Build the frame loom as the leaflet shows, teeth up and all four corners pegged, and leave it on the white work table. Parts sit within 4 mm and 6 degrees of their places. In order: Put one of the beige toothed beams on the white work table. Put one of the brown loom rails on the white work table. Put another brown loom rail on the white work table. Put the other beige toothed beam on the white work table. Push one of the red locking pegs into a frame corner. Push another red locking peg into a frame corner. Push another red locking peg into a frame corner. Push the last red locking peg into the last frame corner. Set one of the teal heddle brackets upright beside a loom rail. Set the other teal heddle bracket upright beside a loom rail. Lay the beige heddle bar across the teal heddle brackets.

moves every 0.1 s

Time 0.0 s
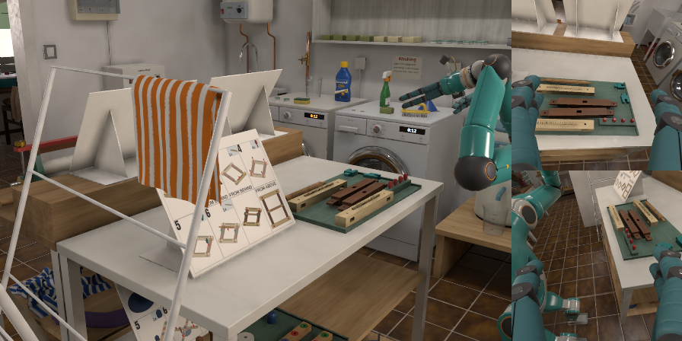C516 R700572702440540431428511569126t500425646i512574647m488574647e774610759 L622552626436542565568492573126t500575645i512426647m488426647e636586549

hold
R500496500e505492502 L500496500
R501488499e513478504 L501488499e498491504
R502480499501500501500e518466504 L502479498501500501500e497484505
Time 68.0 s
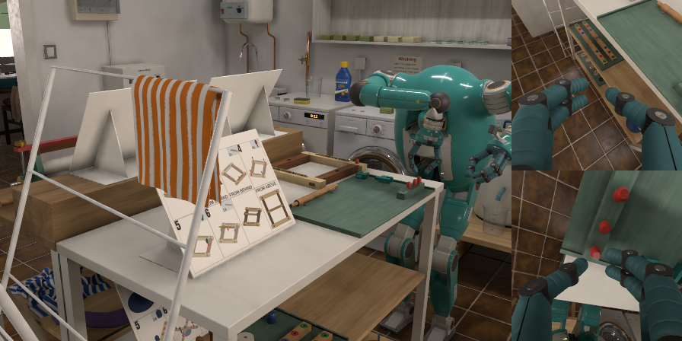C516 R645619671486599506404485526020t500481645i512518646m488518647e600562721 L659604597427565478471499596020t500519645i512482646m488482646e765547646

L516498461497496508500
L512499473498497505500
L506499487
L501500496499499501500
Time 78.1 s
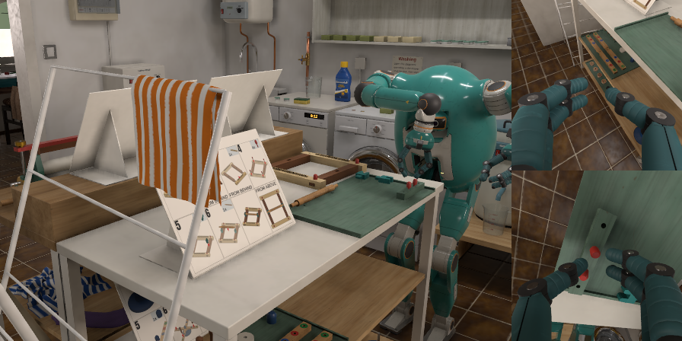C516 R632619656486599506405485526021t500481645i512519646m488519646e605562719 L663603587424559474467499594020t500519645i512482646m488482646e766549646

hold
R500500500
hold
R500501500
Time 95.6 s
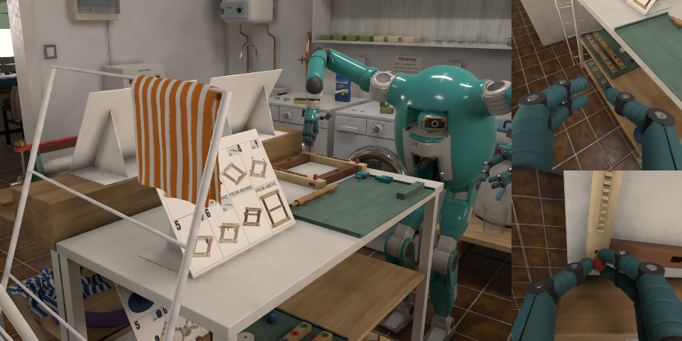C516 R560620772496600496447494415005t500488645i512510646m488510646e580537843 L663603587424559474467499594020t500519645i512482646m488482646e766549646

R499506501
R499506501
R500506500
R500506499
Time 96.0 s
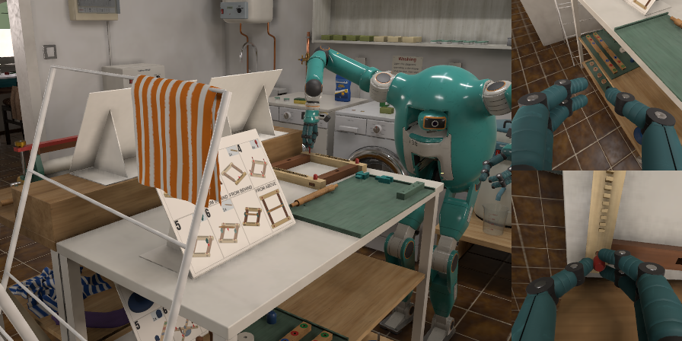C516 R560622772497600496447495415005t500488645i512510646m488510646e580537842 L663603587424559474467499594020t500519645i512482646m488482646e766549646

R501506500
R500506500
R500506500
R500505500
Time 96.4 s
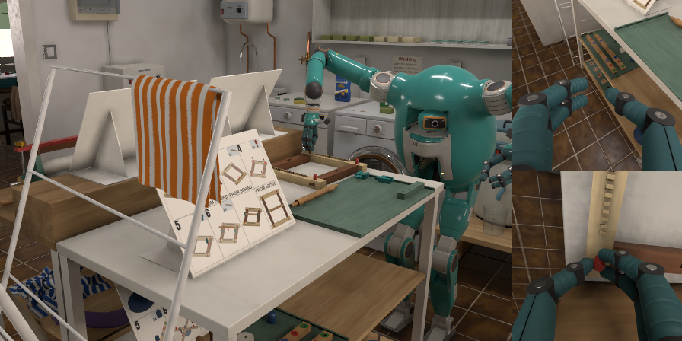C516 R560625772497600496447495415005t500488645i512510646m488510646e579538842 L663603587424559474467499594020t500519645i512482646m488482646e766549646

R500505500
R500506500
hold
hold
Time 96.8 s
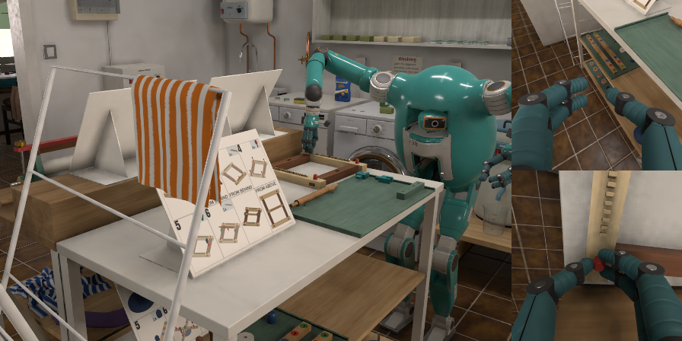C516 R560627772497600496447495415005t500488645i512510646m488510646e578538841 L663603587424559474467499594020t500519645i512482646m488482646e766549646

hold
Rt500503499i500498499m500498499
Rt500501500i500499500m500499500
Rt500499500i500501500m500501500
Rt500497500i500503500m500503500
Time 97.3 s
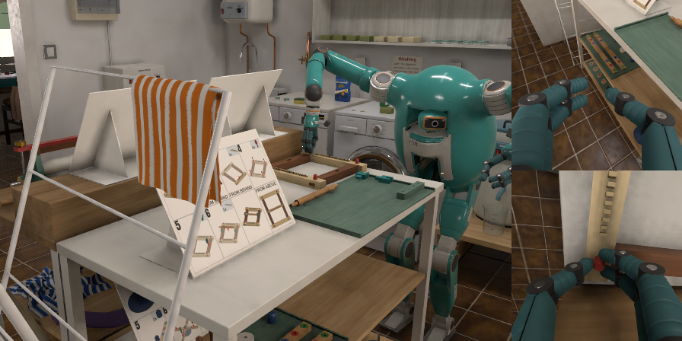C516 R560627772497600496447495415007t500487645i512511646m488511646e578538841 L663603587424559474467499594020t500519645i512482646m488482646e766549646

Rt500496500i500504500m500504500
Rt500494500i500507500m500506500
Rm500505500
hold
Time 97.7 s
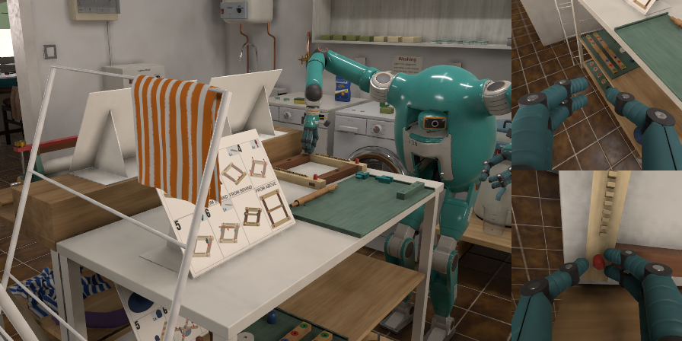C516 R560627772497600496447494415019t500481645i512517646m488517646e578538841 L663603587424559474467499594020t500519645i512482646m488482646e766549646

hold
hold
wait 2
R500487500
R500473500
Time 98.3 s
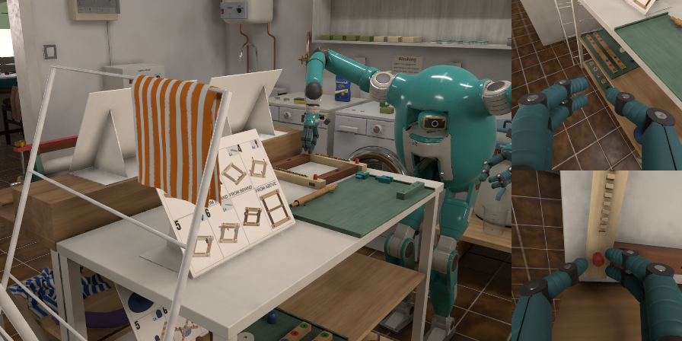C516 R560623772497600496447494415020t500481645i512518646m488518646e579538842 L663603587424559474467499594020t500519645i512482646m488482646e766549646

R500460499499503497500
R500455497497507494500
R500459494493512489500
R501469493489516484500
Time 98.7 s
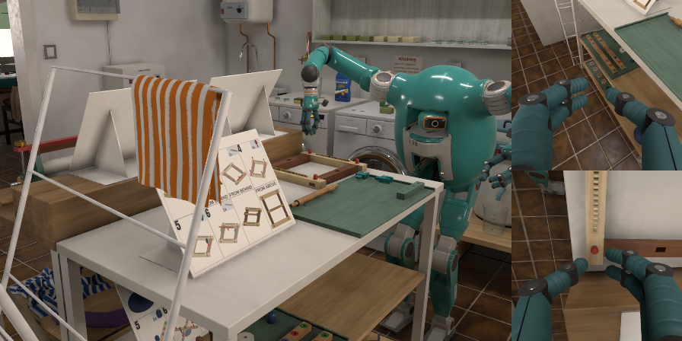C516 R561606770508599488436495423020t500481645i512518646m488518646e584534845 L663603587424559474467499594020t500519645i512482646m488482646e766549646

R500477492487519483500
R500481492485519484500
R501483492484519485500e514499513
R502483493484520487500e517500515
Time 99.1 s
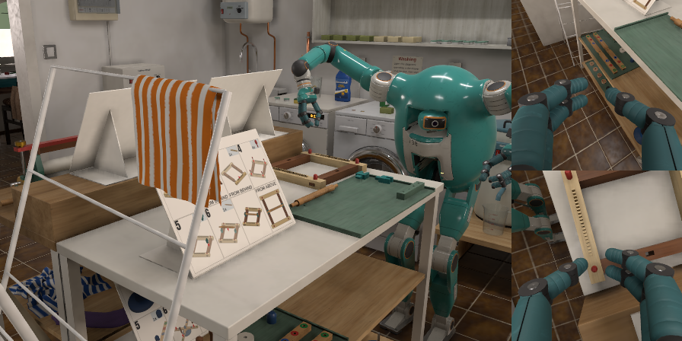C516 R561597766522590462416497445020t500481645i512518646m488518646e589533849 L663603587424559474467499594020t500519645i512482646m488482646e766549646

R502485493484519489500
R502487494484517490500
R501489495487513493500
R501493497491509496500
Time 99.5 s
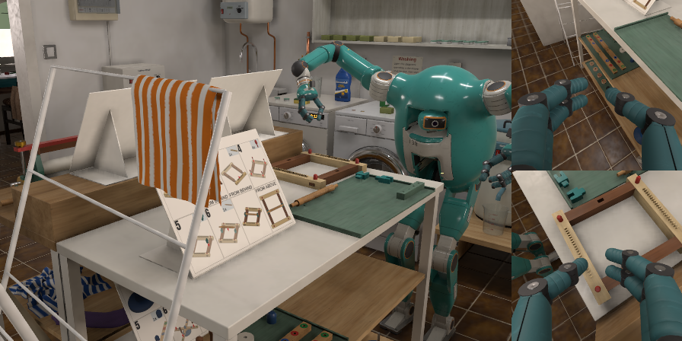C516 R562591763521577439406499466020t500481645i512518646m488518646e596533855 L663603587424559474467499594020t500519645i512482646m488482646e766549646

R501497498
R500499499
R500500500500500500500
R500500500
hold
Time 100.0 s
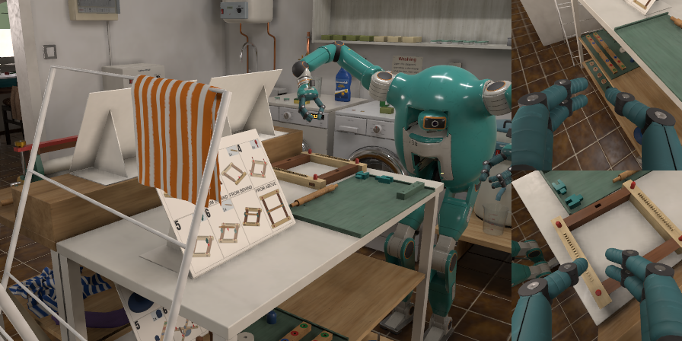C516 R562591763520575437405499468020t500481645i512518646m488518646e598533856 L663603587424559474467499594020t500519645i512482646m488482646e766549646

B500496495
B500489487
B501481479
B501475472
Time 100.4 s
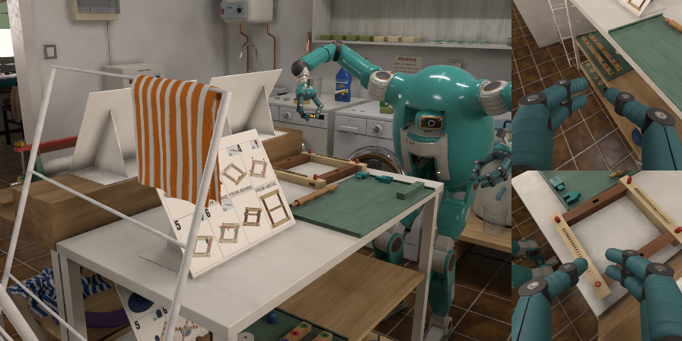C516 R559591770518575437404499471020t500481645i512518646m488518646e597533862 L654603591423559477470499596020t500519645i512482646m488482646e758549646

B501470466
B501468462
B501467462
B501469464
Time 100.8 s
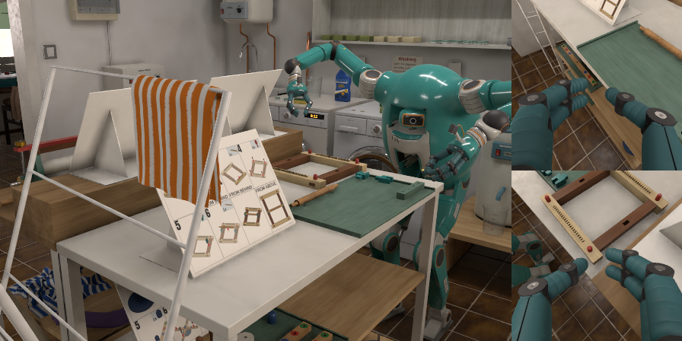C516 R550591793511575435402499482020t500481645i512518646m488518646e598533880 L624603605421559485481499598020t500519645i512482646m488482646e735549649

B501472467
B501477473
B501484481
B501491490
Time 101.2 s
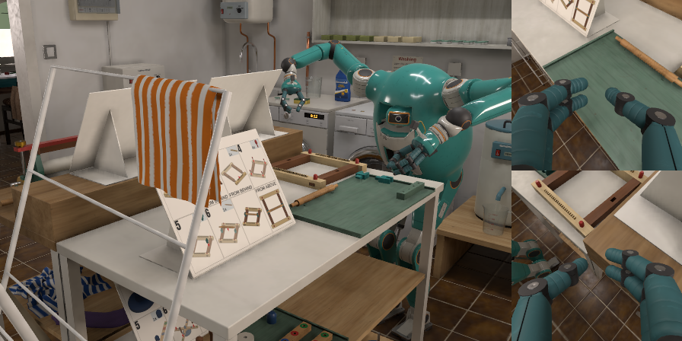C516 R544591812506575434401499490020t500481645i512518646m488518646e600533895 L603603619420560491489500599020t500519645i512482646m488482646e717549652

R501499499500500500500
hold
hold
hold
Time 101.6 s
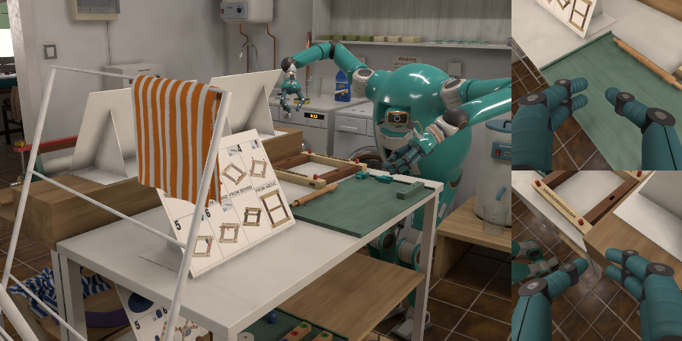C516 R544591813506575434400499490020t500481645i512518646m488518646e600533895 L603603619420559492489499599020t500519645i512482646m488482646e716549652

hold
hold
hold
L500500507500506497500t500506500i500495500m500495500
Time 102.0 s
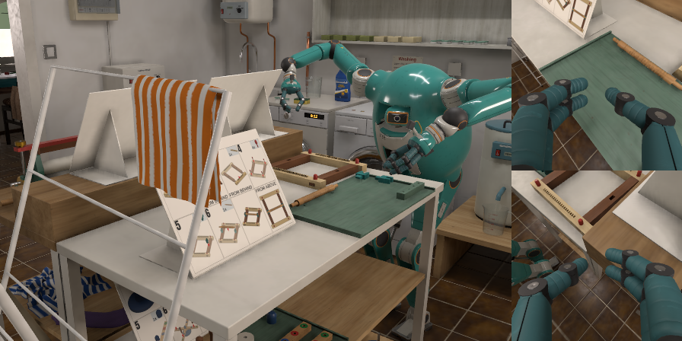C516 R544591813506575434400499490020t500481645i512518646m488518646e600533895 L602603619420559492489499599020t500519645i512482646m488482646e716549652

L500501515500512494500t500513500i500487500m500487500
L499501523500519490500
L499501529500523488500
L498500532498526487500
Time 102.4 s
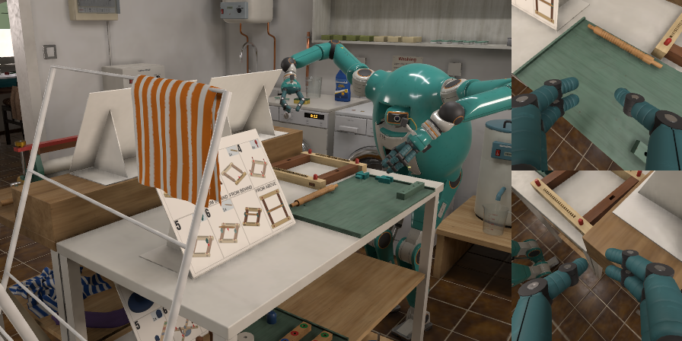C516 R544591813506575434400499490020t500481645i512518646m488518646e600533896 L603604629429569511515500599044t500531645i512470646m488470646e712550651

L498501533497527487500
L498502534496527486500
L498502533494527487500
L498501534493527488500
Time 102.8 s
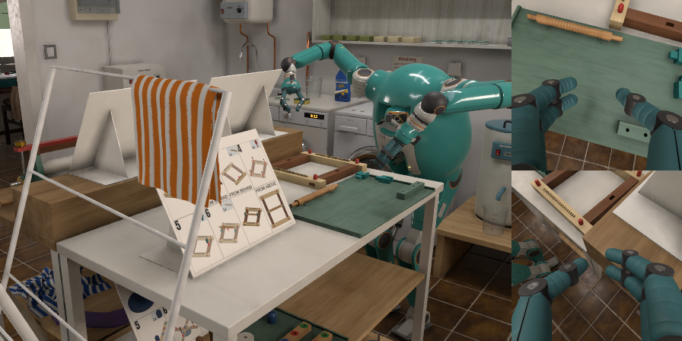C516 R544591813506575434400499490020t500481645i512518646m488518646e600533896 L603605643452582530553500585046t500532645i512469646m488469646e702552649

L498501535492527488500e472498498
L498501535490527489500e470496499
L498502535489527491500e471496500
L498503536489527492500e472497501
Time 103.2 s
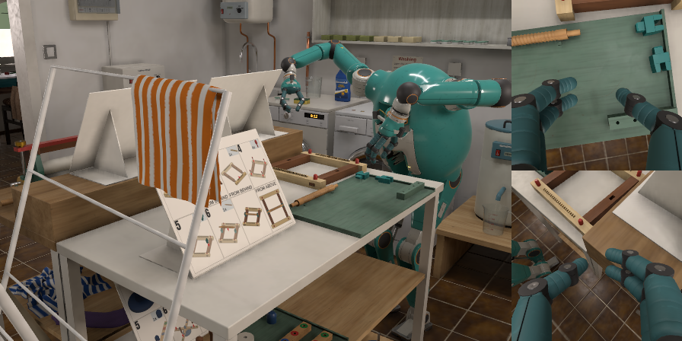C516 R544591813506575434400499490020t500481645i512518646m488518646e600533896 L603605658478592532582500557046t500532645i512469646m488469646e690551649

L498502537488527493500e473497502
L499502536487526494500e474496503
L499502536487526495500e475495504
L499502537487527497500e475494505
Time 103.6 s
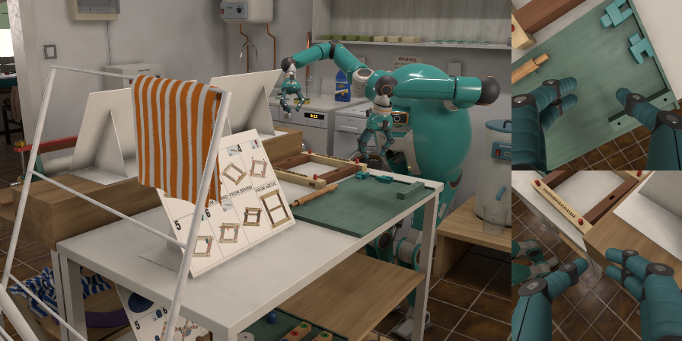C516 R544591813506575434400499490020t500481645i512518646m488518646e600533896 L603606673496598518598500521046t500532645i512469646m488469646e679549650

L499501537487527498500
L500502537486527499500
L500502537486527501500
L501503537487527503500
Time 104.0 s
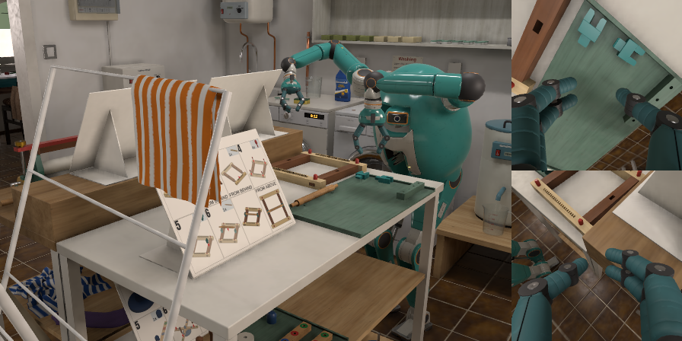C516 R544591813506575434400499490020t500481645i512518646m488518646e600533896 L604607689500600498598500480046t500532645i512469646m488469646e669547653

L501504537487526504500
L501510536487526505500
L501517534489525505500
L501527526492519505500e481508507
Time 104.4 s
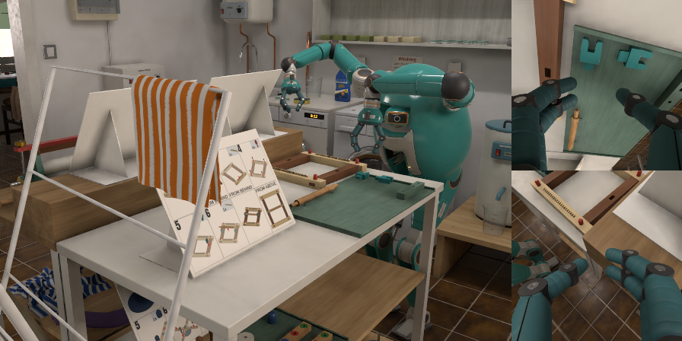C516 R544591813506575434400499490020t500481645i512518646m488518646e600533895 L604611704489598482583499445046t500532645i512469646m488469646e659548657

L501535516495512504500
L501534507
L501527502
L500514500
